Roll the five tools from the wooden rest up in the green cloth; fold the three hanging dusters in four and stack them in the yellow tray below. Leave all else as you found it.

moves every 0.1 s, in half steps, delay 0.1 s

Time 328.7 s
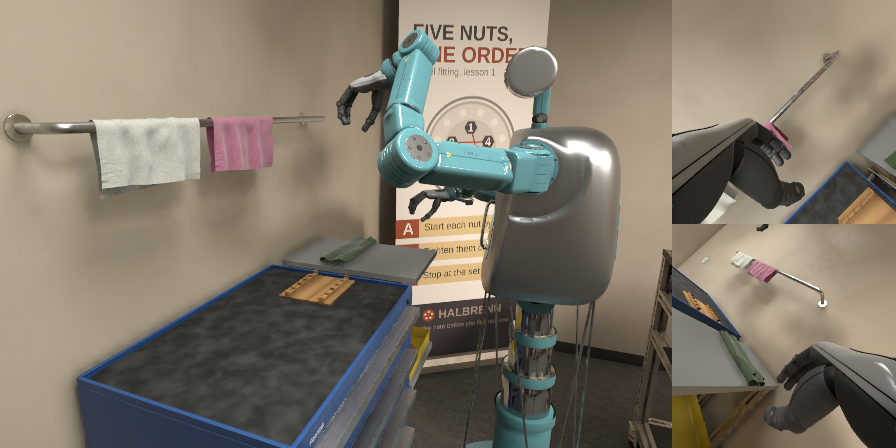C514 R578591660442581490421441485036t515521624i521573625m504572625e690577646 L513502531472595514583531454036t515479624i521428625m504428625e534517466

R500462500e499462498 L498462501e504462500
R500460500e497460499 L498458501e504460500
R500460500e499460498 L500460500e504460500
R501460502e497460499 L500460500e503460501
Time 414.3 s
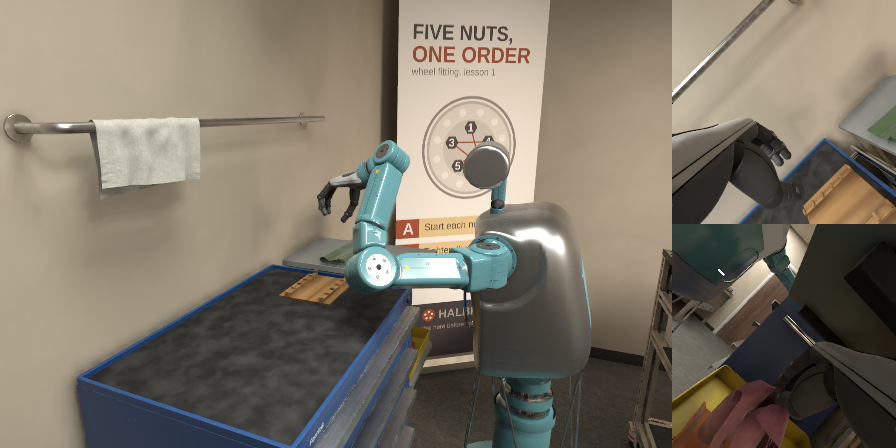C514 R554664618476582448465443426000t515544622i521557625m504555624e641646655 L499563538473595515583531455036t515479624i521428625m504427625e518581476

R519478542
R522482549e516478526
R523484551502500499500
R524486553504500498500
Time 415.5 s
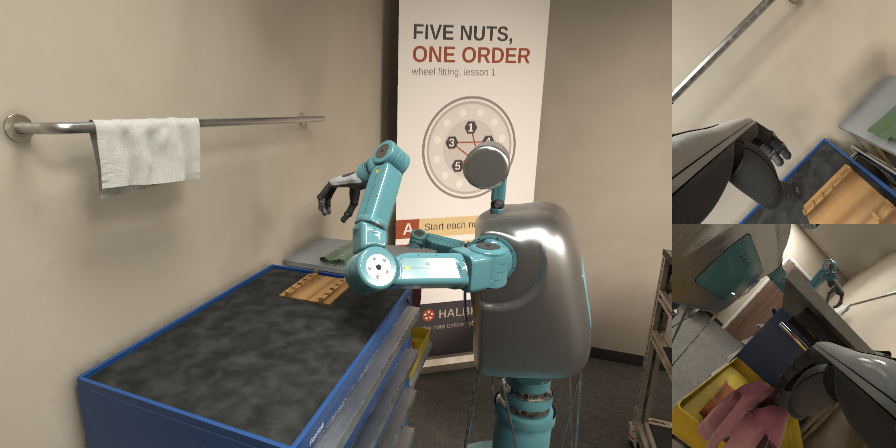C514 R569655650479587456463451421000t515544622i521557625m504555624e650633668 L499563538473595515583531455036t515479624i521428625m504427625e518581476

R520494544507500497500
R516494535505500498500
R513496529505500498500
R509498520
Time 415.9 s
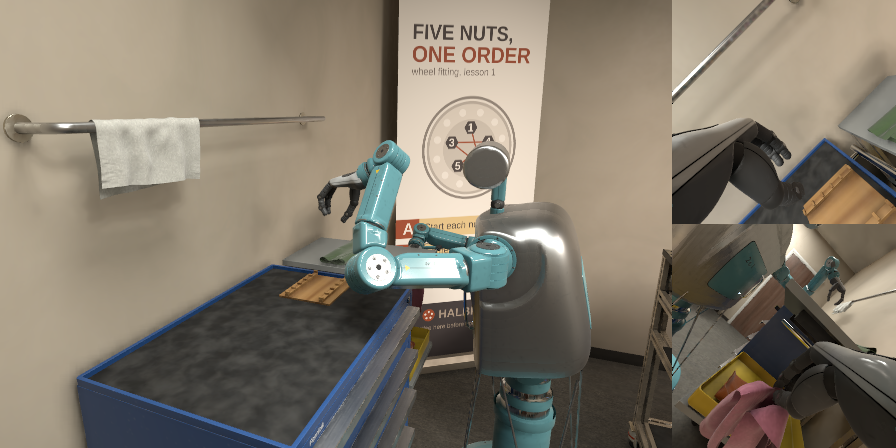C514 R573654659480590460461455419000t515544621i521557625m504555624e652629670 L499563538473595515583531455036t515479624i521428625m504427625e518581476

R506498513504500498500
hold
R501500502
hold
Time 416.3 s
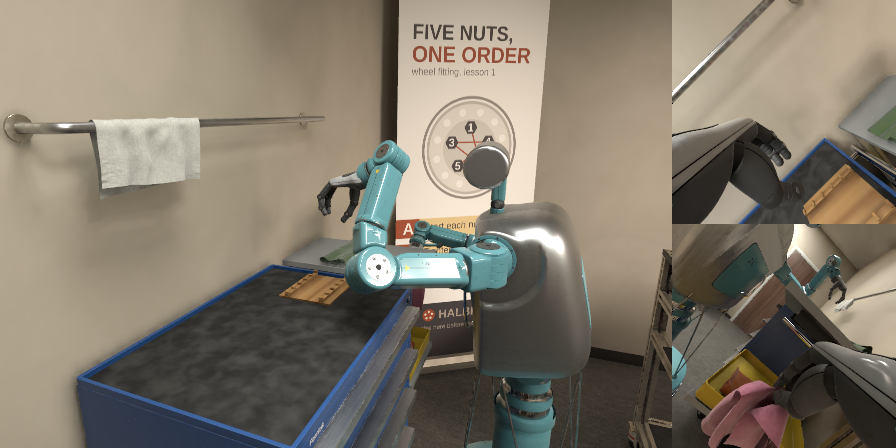C514 R574654661481591462461457418000t515544621i521557625m504555624e652629670 L499563537473595515583531455036t515479624i521428625m504427625e518581476

hold
hold
R500498500 L500498500
R500492500e500492500 L502492499e504492498
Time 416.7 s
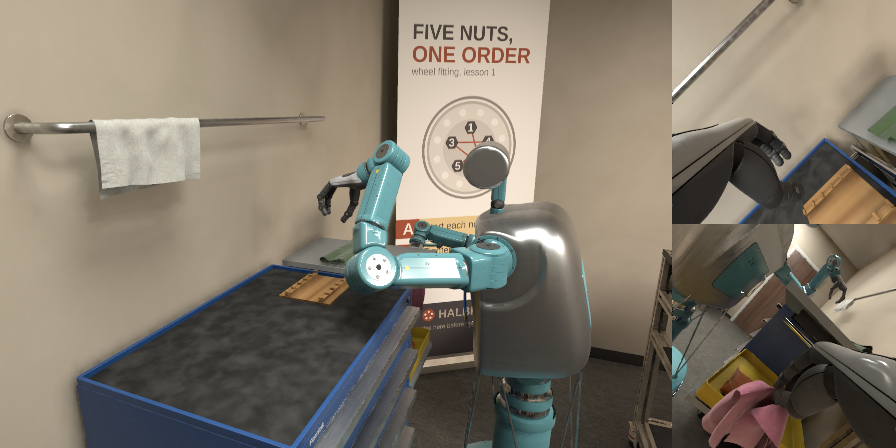C514 R574654661481591462461458418000t515544621i521557625m504555624e652629670 L499563538473595515583531455036t515479624i521428625m504427625e518581476

R500484500e498488496 L502484499e505484498
R500476500e497482493 L504476498e508478499
R500468500e496476491 L502470499e508472499
R500460500e495470489 L502462499e511464500
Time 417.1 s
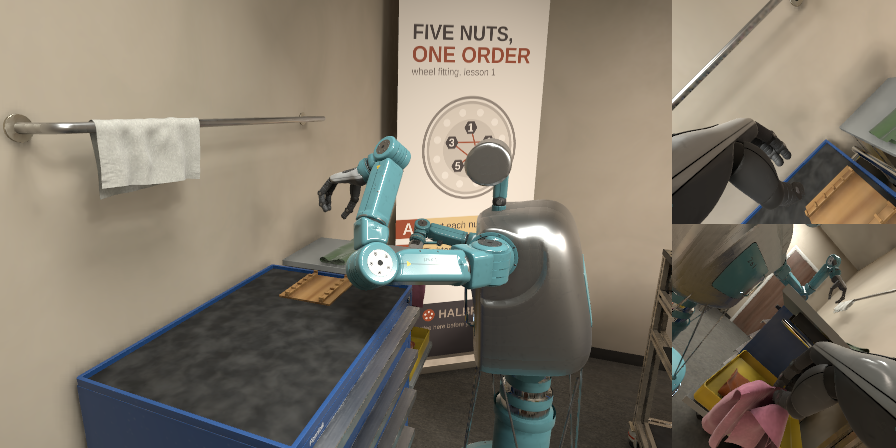C514 R574650662481591462461457418000t515544621i521557625m504555624e651625669 L500559537473595515583531455036t515479624i521428625m504427625e519576476

R502454499e495466489 L502454499e512460501
R502448499e494460492 L502446499501500502500e511454504
R500452500e494460492 L500450500e510456502
R500454500e494460492 L500456500e512458501
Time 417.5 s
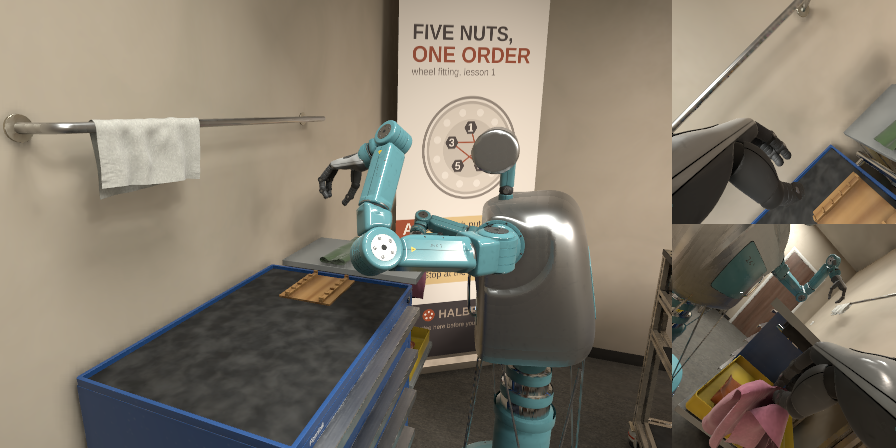C514 R575639661481590462461457418000t515544621i521557625m504555624e650617667 L500549537472595515583532455036t515479624i521428625m504427625e521567476

R500458500e496460491 L500458500e511460500
R500458500e497458493 L500458500e511458500
R500462500e497458493 L500462500e510462498
R500460500e497458493 L500460500e510460498
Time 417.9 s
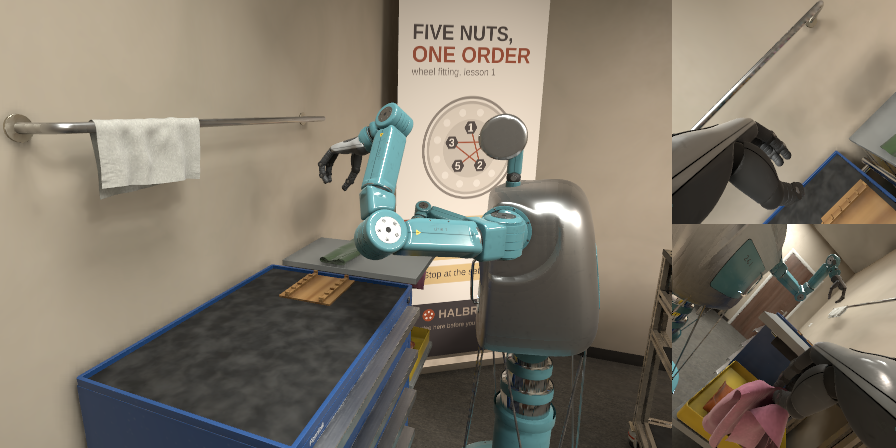C514 R575630661481590462461457419000t515544621i521557625m504555624e649608666 L500540537472595515583532455036t515479624i521428625m504427625e523558476

R500456500e497458493 L500456500e511458500
R500458500e497458493 L500458500e509460500
R500462500e497460493 L500462500e508462499
R500462500e497460493 L498462501e508462499
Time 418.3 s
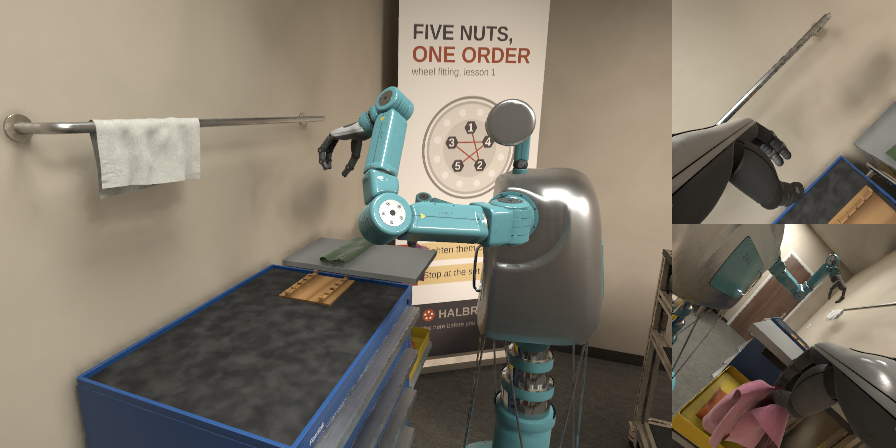C514 R575621661481591462461457418000t515544621i521557625m504555624e648599664 L500531537472595515583532455036t515479624i521428625m504427625e525550476

R500460500e497460493 L498462501e508460499
R498460501e497458493 L500460500e508460499
R498460501e497458493 L500460500e509462500
R500460500e497458493 L500460500e507462501
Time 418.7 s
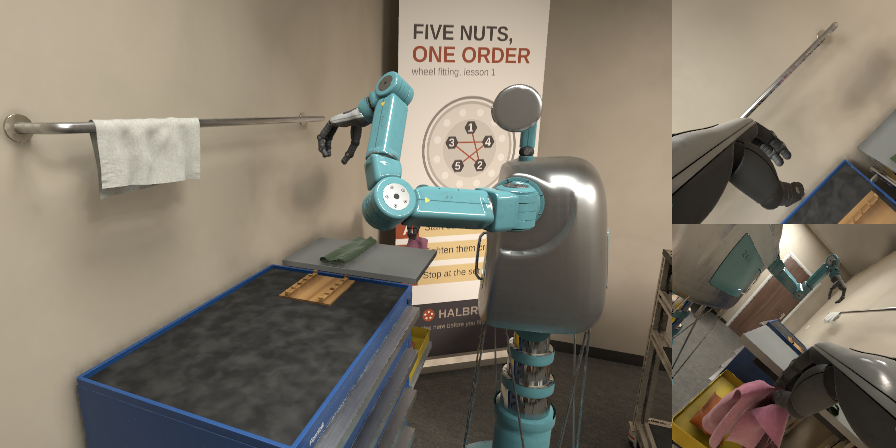C514 R574613662481590462461457419000t515544622i521557625m504555624e647590663 L500522537472595515583532455036t515479624i521428625m504427625e527541476

R500458500e497458493 L500458500e507460501
R500460500e498458495 L500460500e507458501
R500462500e498458495 L500462500e506460499
R500460500e498458495 L498460501e507460501
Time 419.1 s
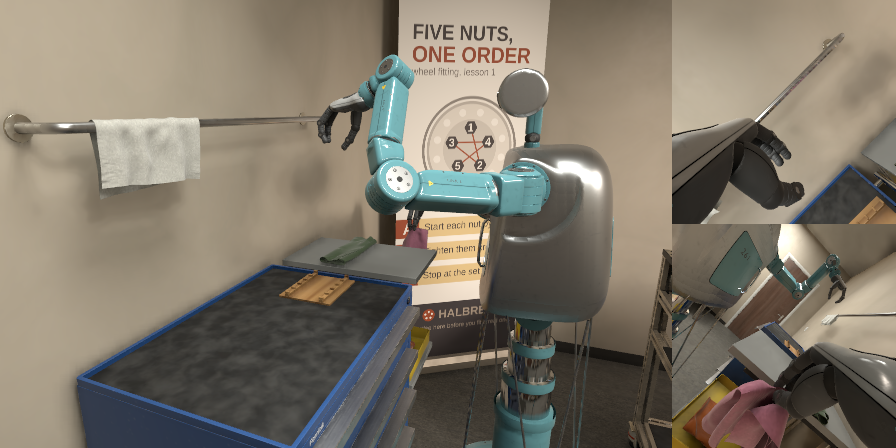C514 R574604661481591462461457418000t515544621i521557625m504555624e646581662 L500514537472595515583532455036t515479624i521428625m504427625e529533476

R500460500e498458495 L498460501e505460502
R500460500e498458495 L500460500e505460502
R500460500e495458494 L500460500e505460502
R500458500e495456494 L500460500500500500500e505460502
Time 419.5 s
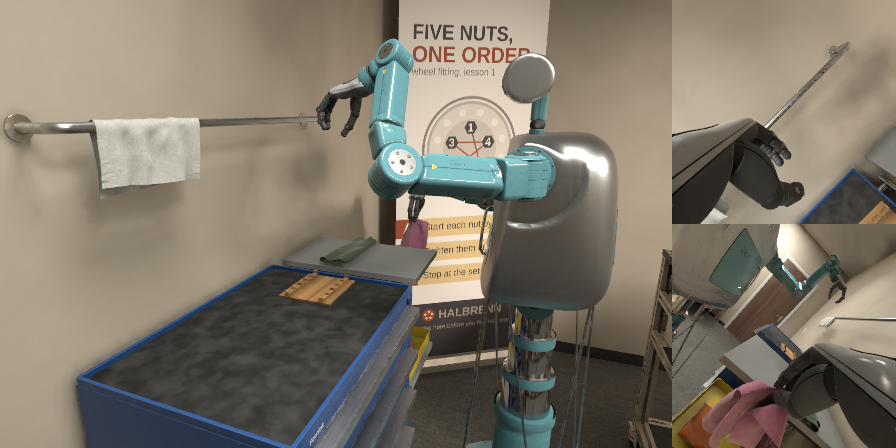C514 R574596661481591462461458418000t515544622i521557625m504555624e645572661 L500505537472595515583532455036t515479624i521428625m504427625e530524476

R500458500e498456495 L498460501e504458500
R500460500e496456495 L498460501e505458502
R500460500e496456495 L500458500e503460503
R498458501e496456495 L500458500e503458503
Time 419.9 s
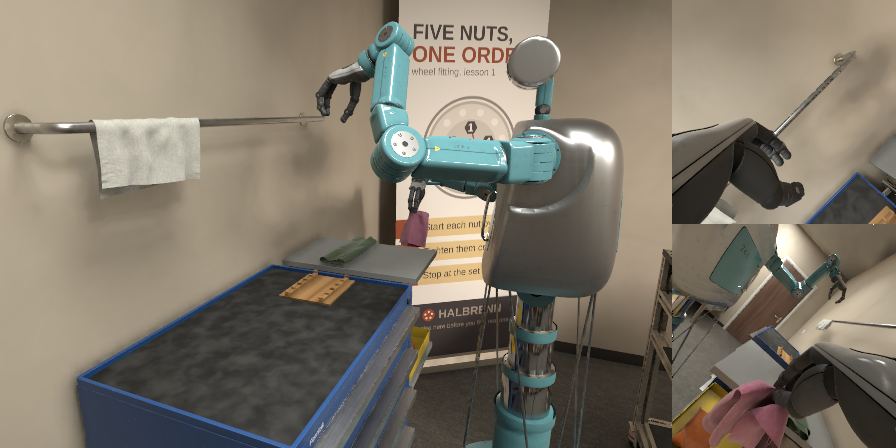C514 R574587661481591462461457418000t515544621i521557625m504555624e644563660 L500497537472595515583532455036t515479624i521428625m504427625e531516476

R500460500e496458495 L500460500e503460503
R500462500e495460494 L498464501e503464503
R500468500e497460493 L498468501499500498500e504468500
R500476500e496468495 L500476500e503474501
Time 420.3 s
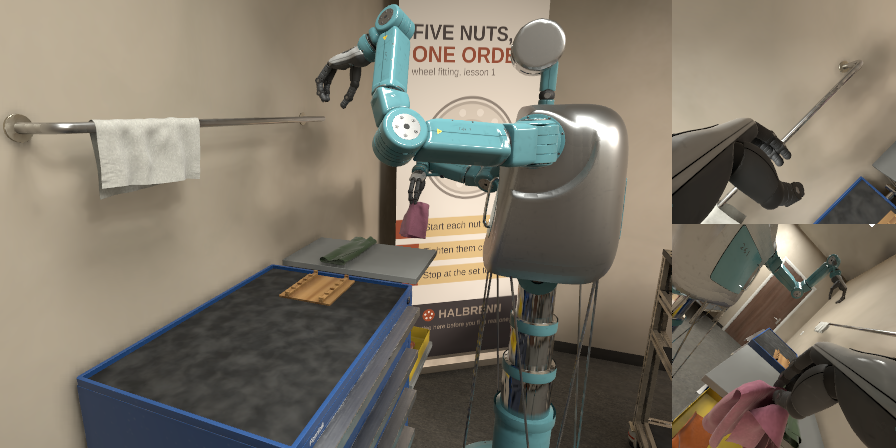C514 R574579662481590462461457418000t515544621i521557625m504555624e643554658 L499488537472595515583532455036t515479624i521428625m504427625e532508477

R500486500e496482495 L500484500
hold
hold
R500498500
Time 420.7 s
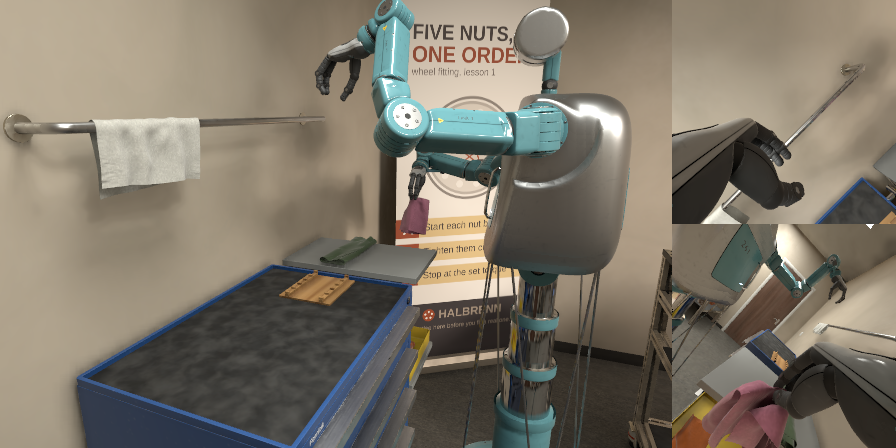C514 R574577662481590462461457418000t515544621i521557625m504555624e643552658 L499486537473595515584531454036t515479624i521428625m504427625e532506477

hold
hold
hold
R497498493 L500504500
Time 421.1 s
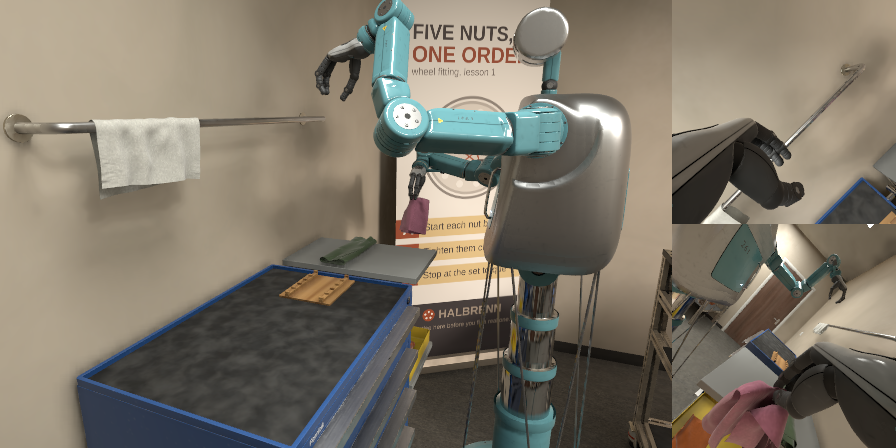C514 R574576661481591462461458418000t515544621i521557625m504555624e643552658 L499486537473595515583531454036t515479624i521428625m504427625e532506477

R493498485502500499500e505500502 L501510502e501502488
R488500474505500498500e510500502 L501520502e505502478
R484498464507500497500e508504499 L502526499499500498500e508502468
R479498448509500496500 L504538498499502498500e509504467
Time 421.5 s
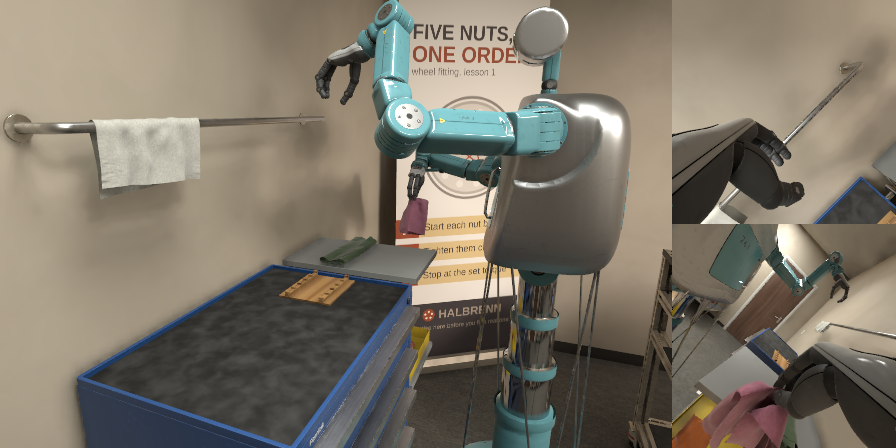C514 R572576657483592465460461417000t515544621i521557625m504555624e644552658 L500490538473595514584530454036t515479624i521428625m504427625e533507473

R475498439510500493500 L504544500499502498500e508516470
R470498434511500495500 L503550501498502496500
R469498431513498494500 L503552503
R470498430513498494500 L503552503498500496500
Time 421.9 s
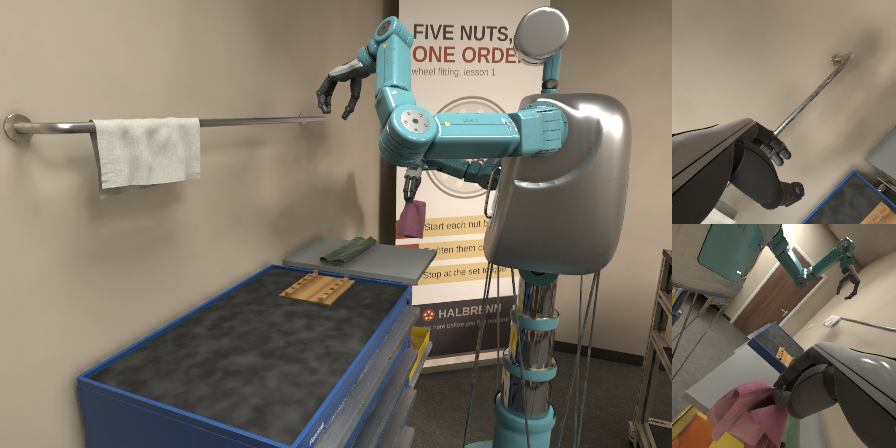C514 R566576643487595473459470414000t515544621i521557625m504555624e642555655 L501500538475596513583528453036t515479624i521428625m504427625e534511468

R470498430513500494500 L505552502498500496500
R470498430511500495500 L505552502498502496500
R469498431511500495500 L505552502
R469500433511500495500 L504552500499502498500
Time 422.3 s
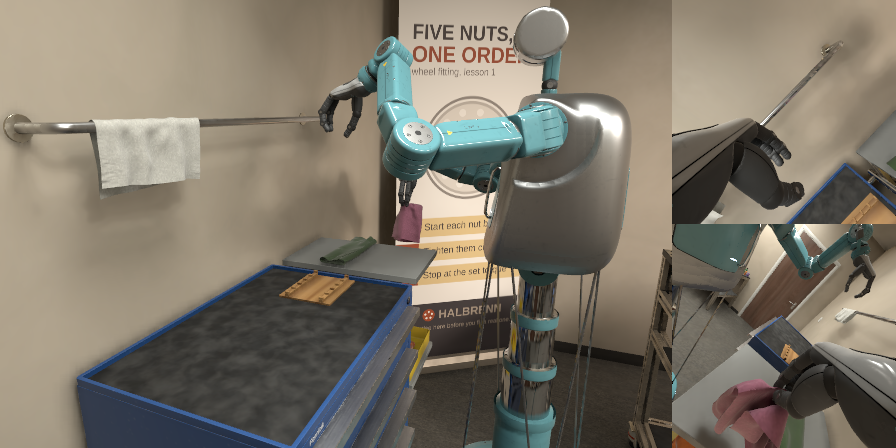C514 R560576629492598482458480411000t515544621i521557625m504555624e637557651 L502511539477597512584526452036t515479624i521428625m504427625e536517464

R470500434511500495500 L507552501498502496500
R471500436509498496500 L512552501
R472502438509498496500 L513552501
R470504439507500497500 L513550501499502498500
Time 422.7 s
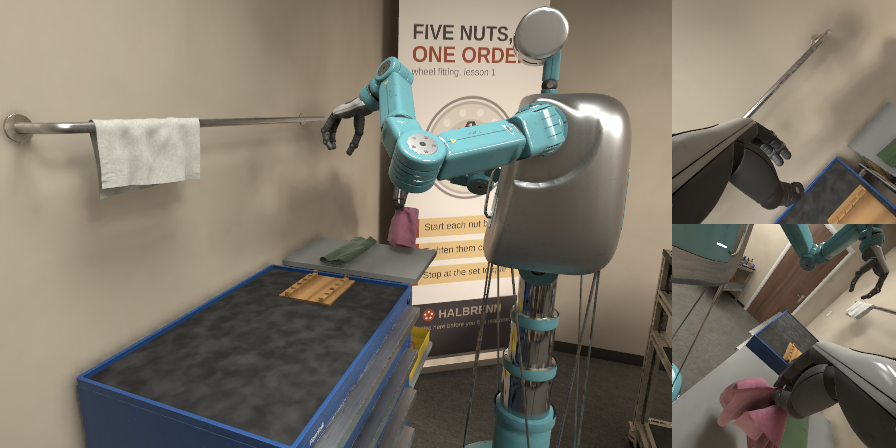C514 R554576615496599489458489410000t515544621i521557625m504555624e628557646 L504522539479597512584524451036t515479624i521428625m504427625e538522460

R471504441505500498500 L515550500
R471504441505500498500 L515552500499502498500
R471506441507500497500 L516552502499504498500
R471506441507500497500 L516552502
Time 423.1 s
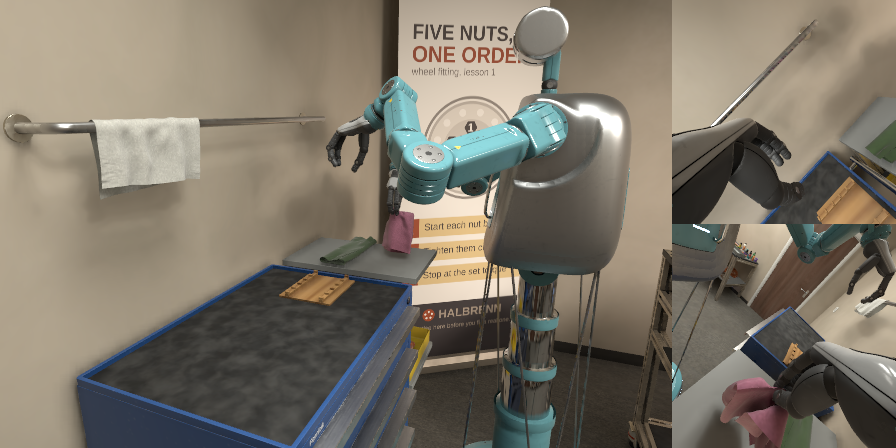C514 R548578603498600494458494409000t515544621i521557625m504555624e620557640 L507533539480597512583523449036t515479624i521428625m504427625e541527456

R470504443505500498500 L518552501499502498500
R472504443506500499500 L516550502499502498500
R472504443506500499500 L515550500499502498500
R473508446505500498500 L517550499
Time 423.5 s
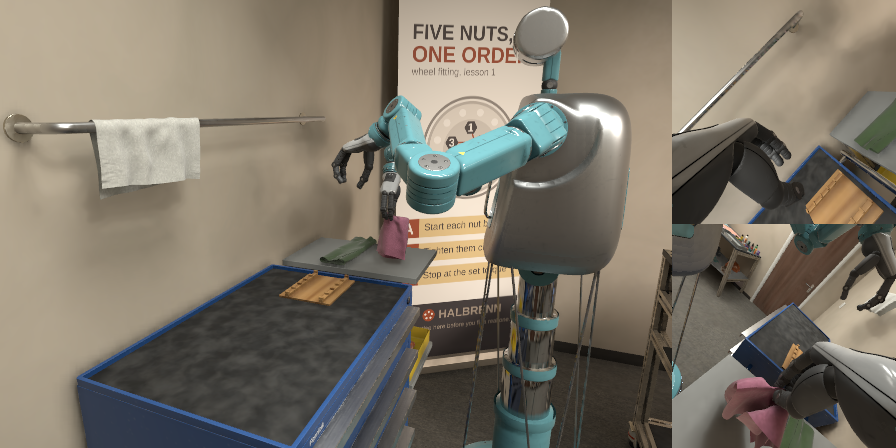C514 R542579591500600499458499409000t515544621i521557625m504555624e613555633 L511544539481598511582522448036t515479624i521428625m504427625e545531453

R477510453505500498500 L517548499499502498500
R484514464 L516544502
R488516473504502498500 L518542501
R493520484 L517540499
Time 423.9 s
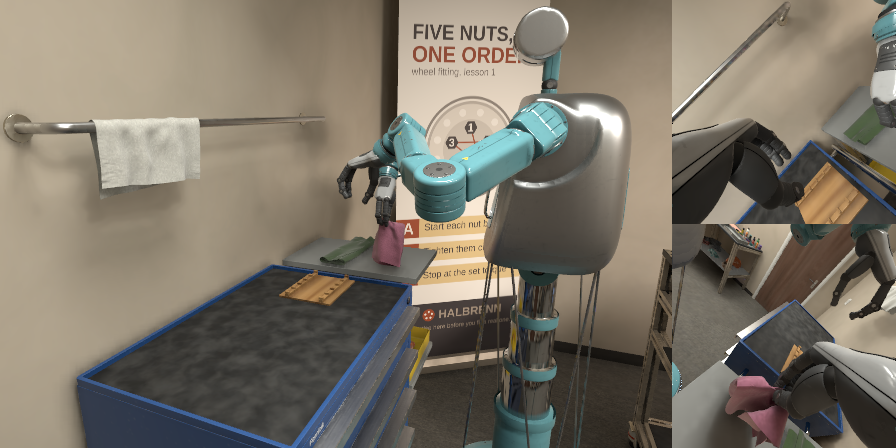C514 R538582583502600502458503409000t515545621i521557625m504555624e608554626 L514554539482598511582521447036t515479624i521428625m504427625e548534450

R499524492 L518538496
R501526497 L519534498
R502528499 L519534498
R503528501 L518532501
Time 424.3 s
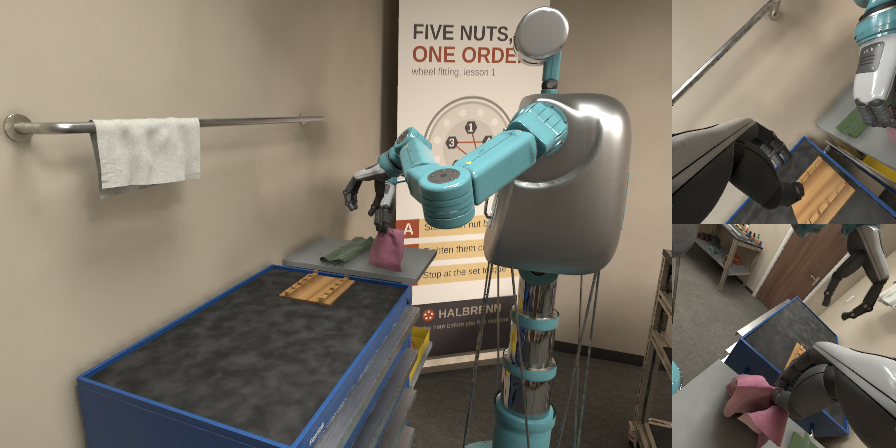C514 R537587581502600503457503410000t515544621i521557625m504555624e609555625 L518562538482598511582521447036t515479624i521428625m504427625e550536448

R505526502 L515530500
R507520506499500503500 L516526502
R511518510 L514522502
R514516516498500501500 L513518505
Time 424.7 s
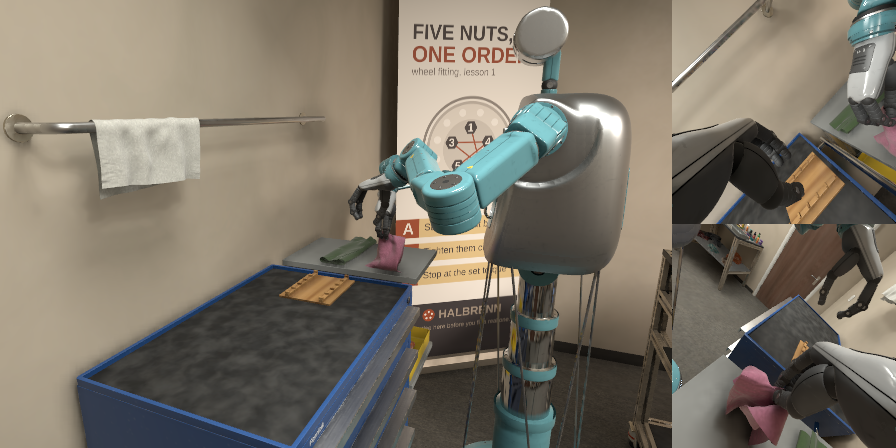C514 R539592583501600502457503410000t515544621i521557625m504555624e611558626 L521567539482598511582521447036t515479624i521428625m504427625e552539448

R515514518 L511514506
R515512518496498502500 L512514508
R517510519 L512512508
R517510519496500502500 L512510508
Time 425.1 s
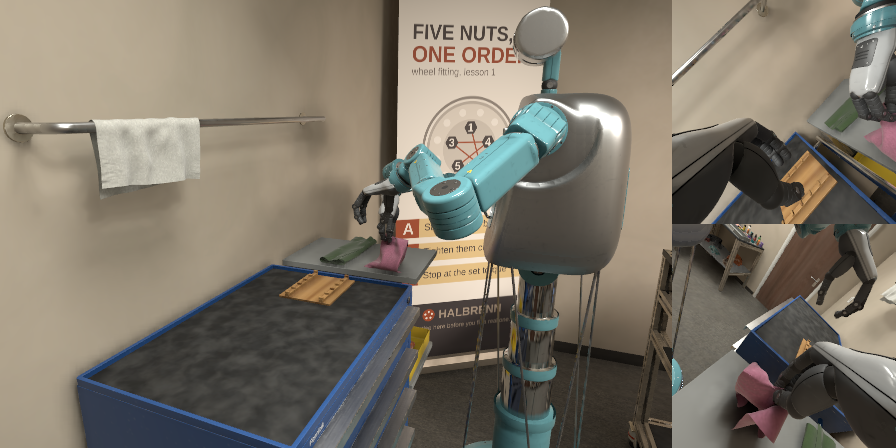C514 R542594586500600501458501409000t515544621i521557625m504555624e616560629 L524570540482598511582521447036t515479624i521428625m504427625e552542449

R518512520 L511510506
R517512519497500499500 L511512506
R517512519497500499500 L511512506
R517512519496500502500 L512512508
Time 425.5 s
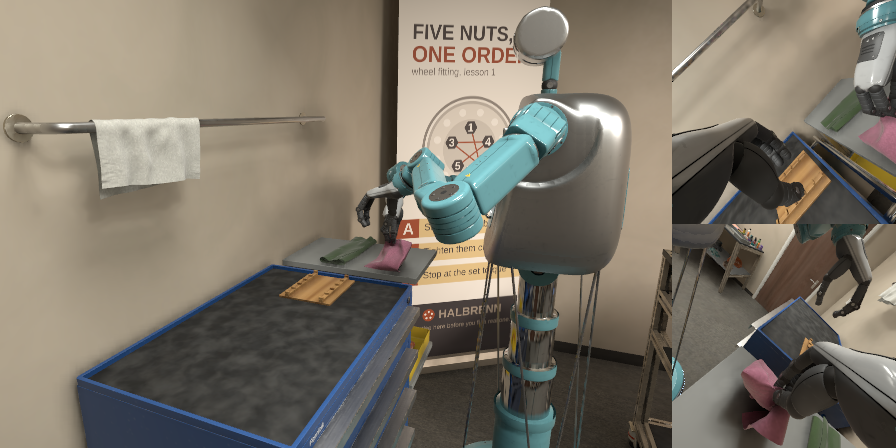C514 R546597590500600498458499409000t515544621i521557625m504555624e620562632 L526573541482598511582521447036t515479624i521428625m504427625e553544450

R518510520 L510510508
R518510520496500502500 L511508510500502500500
R516512521495500502500 L510508508
R515512519495500502500 L510506508499502498500
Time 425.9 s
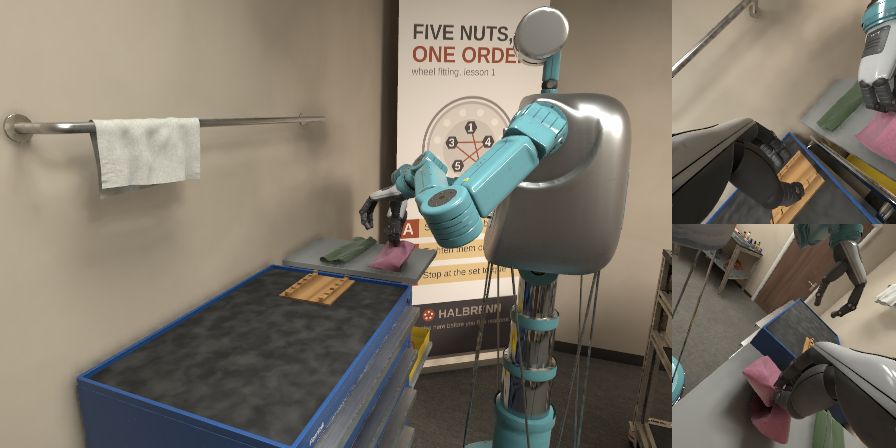C514 R550599594498600495458495409000t515544621i521557625m504555624e626564635 L529575543482598511582521446036t515479624i521428625m504427625e553546452

R514512522495500502500 L509506511499502498500
R514512522493500503500 L509504511499502498500
R517512523493500503500 L509504511499504498500
R516510521493500503500 L509502511
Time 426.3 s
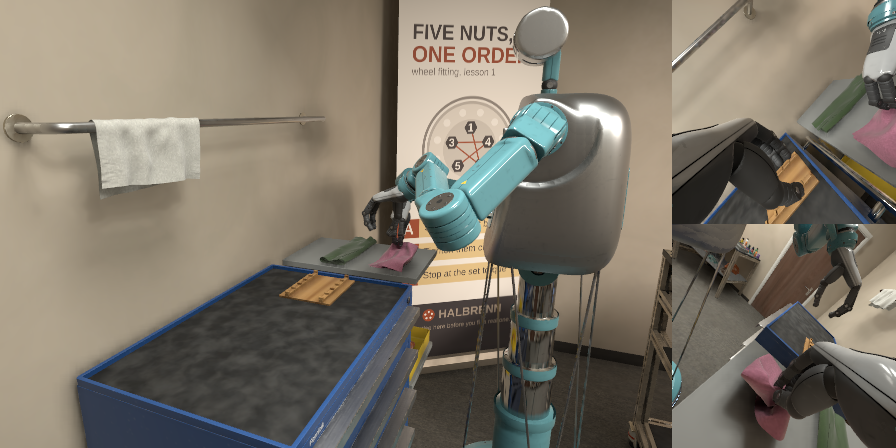C514 R553601599496599491458490410000t515544621i521557625m504555624e631566637 L531576545484598511581520445036t515479624i521428625m504427625e553548454

R516512521493500503500 L508504512500502500500
R514512522491500504500 L508504512500502500500
R514512522491500504500 L508504512499504498500
R514512522493500503500 L509502511
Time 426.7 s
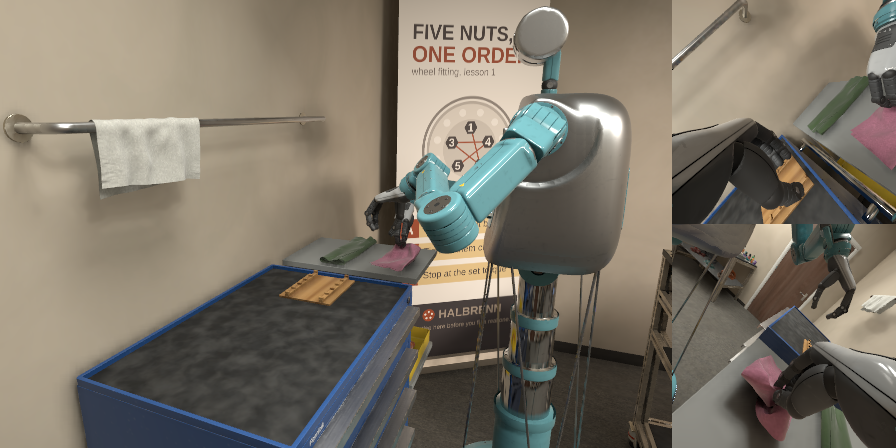C514 R556604603493599484458483411000t515544621i521557625m504555624e636567639 L533576548485598511580519443036t515479624i521428625m504427625e553550457

R516512521493500503500 L509504511499502498500
R514512522493500503500 L509504511
R514512522493500503500 L509504511500502500500
R514510522491500504500 L507504510500502500500
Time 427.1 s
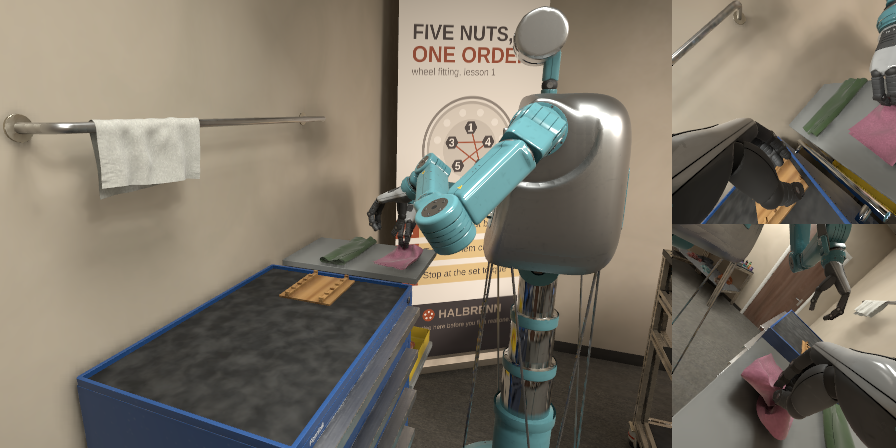C514 R559606608490597479459477412000t515544621i521557625m504555624e641568640 L535577550485598511579518442036t515479624i521428625m504427625e552552460

R514510520491500504500 L507504510499502498500
R512510521491500504500 L507504510
R510508522489500505500 L508506507
R510508522489500505500 L508506507
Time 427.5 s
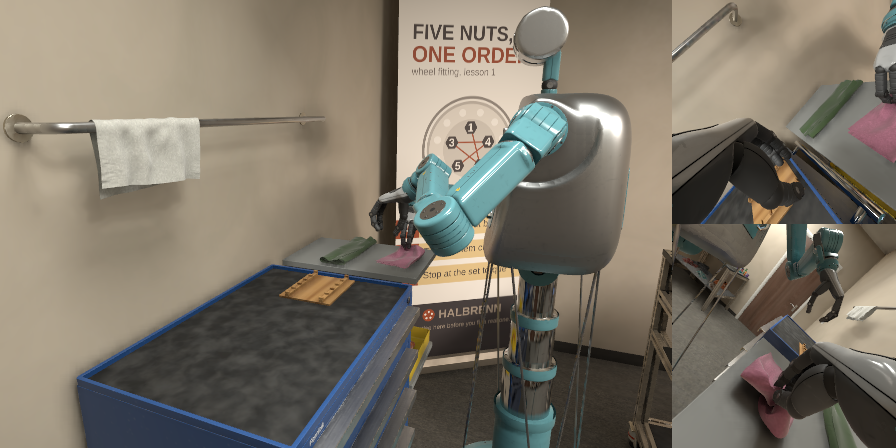C514 R561608612487595472460469414000t515544622i521557625m504555624e644569641 L536578552486598511579517441036t515479624i521428625m504427625e552553462

R509508520491500504500 L508506507
R509508520491500504500 L506504508
R509508520491500504500 L506504508
R508506518491500504500 L505504506
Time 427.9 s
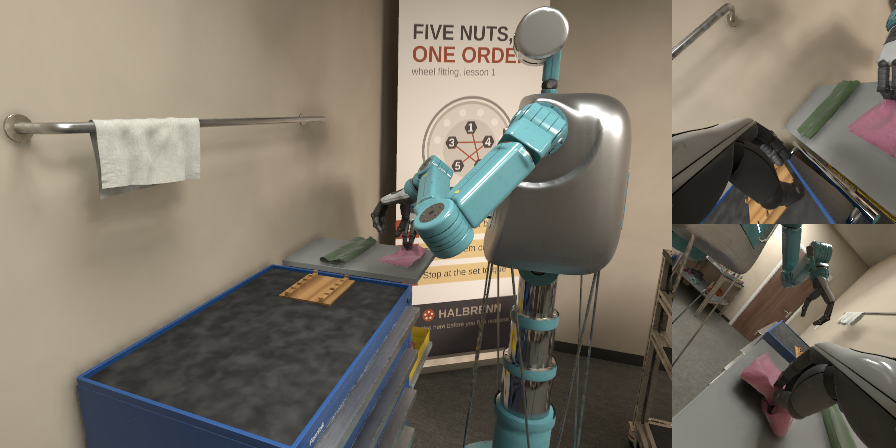C514 R563610616484592465461462416000t515544622i521557625m504555624e646569641 L538579554486598511579517441036t515479624i521428625m504427625e553555464

R506504513492500501500 L504504505
R504504509 L502502504
R502502505498500501500 L502502504
hold
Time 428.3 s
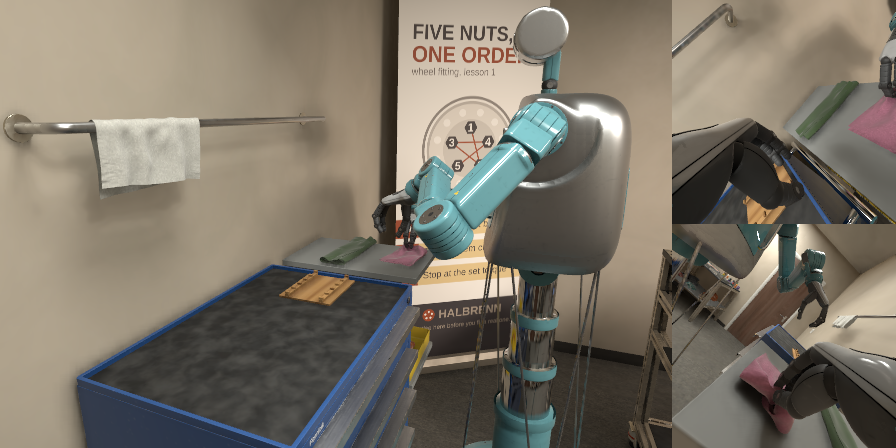C514 R564610618483591462462458418000t515544622i521557625m504555624e646569641 L538580555486598511579517441036t515479624i521428625m504427625e553556465

hold
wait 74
R500498500
R499494503504500498500
R499486503507500497500
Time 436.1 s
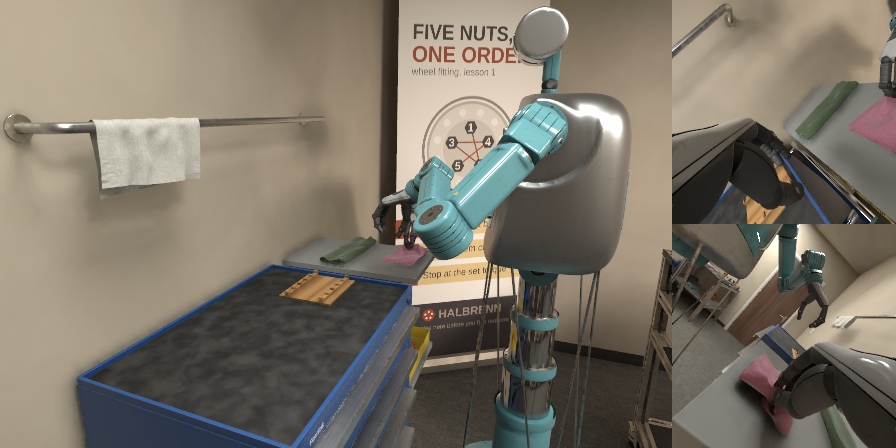C514 R564610618483591462461459418000t515544622i521557625m504555624e646569641 L538580555486598511579517441036t515479624i521428625m504427625e553556465

R499478503509500496500
R500472504513500494500
R499468507516500493500
R498464505518500492500
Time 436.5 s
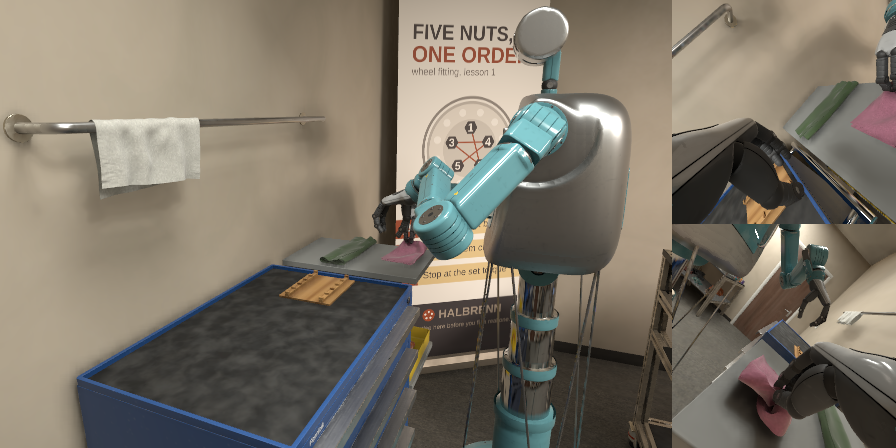C514 R564604619487595471460468414000t515544622i521557625m504555624e646567644 L538580555486598511579517441036t515479624i521428625m504427625e553556465

R498462505518500492500
R499462507516500493500
R500464509516500493500
R500466511516500493500
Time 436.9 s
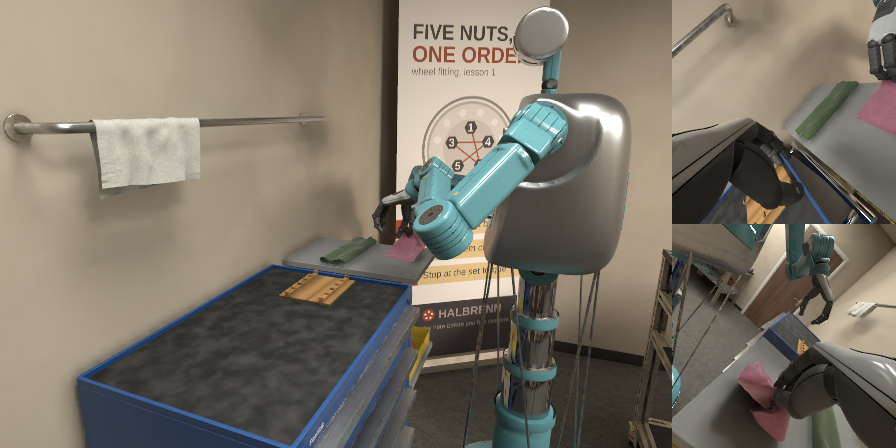C514 R564597621492598484458482411000t515544622i521557625m504555624e644563648 L538580555486598511579517441036t515479624i521428625m504427625e553556465

R501466513516498493500
R504468514516498491500
R503468516515500493500
R504468518515500493500
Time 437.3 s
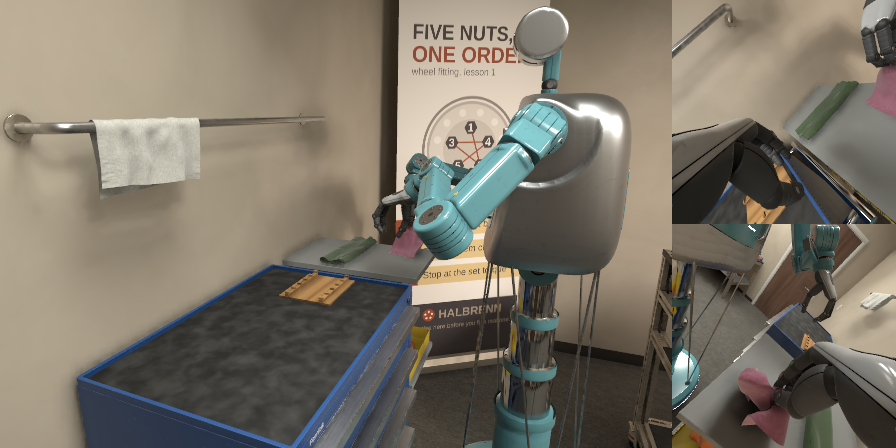C514 R565590625498600496458495409000t515544621i521557625m504555624e642558652 L538580555486598511579517441036t515479624i521428625m504427625e553556465

R504468518515500493500
R504470518516500493500
R503474516515500493500
R502480514513500494500
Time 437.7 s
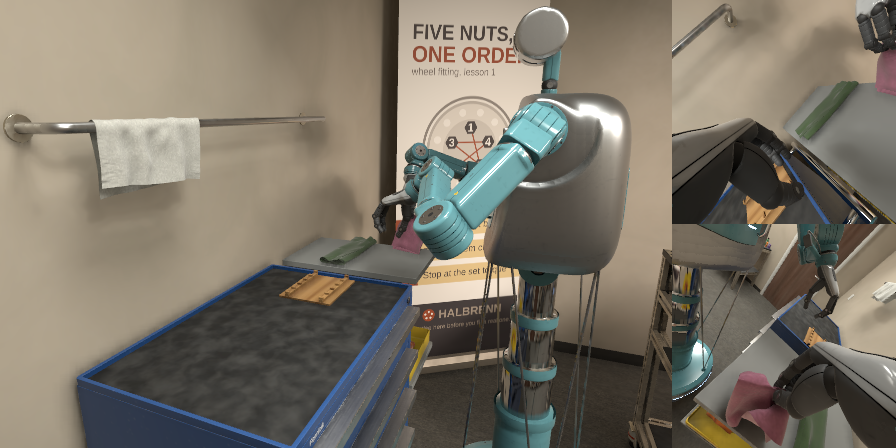C514 R566584629503600507458507410000t515544621i521557625m504555624e639554654 L538580555486598511579517441036t515479624i521428625m504427625e553556465

R503490512512500492500
R501500508510500493500
R500510504509500496500
R498520501509500496500
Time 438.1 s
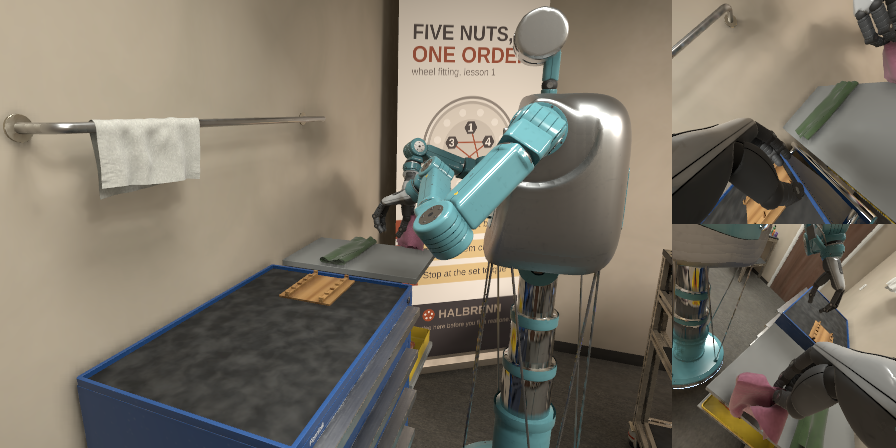C514 R566583631507599515458516411000t515544621i521557625m504555624e637552655 L538580555486598511579517441036t515479624i521428625m504427625e553556465

R497526499507500497500
R497528499507500497500
R497526497506500499500 L499500498
R495522494506500499500
